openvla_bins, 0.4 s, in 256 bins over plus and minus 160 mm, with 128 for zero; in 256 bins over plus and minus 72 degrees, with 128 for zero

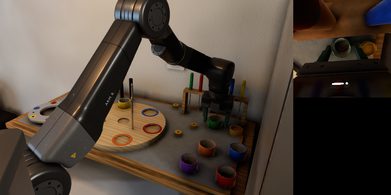R 270 93 915, 8 83 56, 89 19 -41, 68. Base. Camera 511, -1 -91 -42

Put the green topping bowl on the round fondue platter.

127 129 129 128 128 127 112 128 128 128
